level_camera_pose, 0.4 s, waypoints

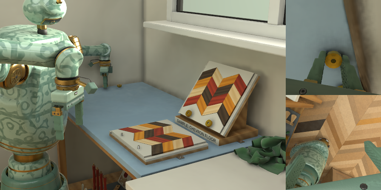R -211 412 1042, 0 100 0, -29 0 -96, 110. L -224 606 2225, 1 100 0, 0 0 100, 28. Base. Camera 628, 0 29 96, 100 0 0
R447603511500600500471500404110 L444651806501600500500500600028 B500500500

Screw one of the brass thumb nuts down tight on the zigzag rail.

L452639794501600500497500600019
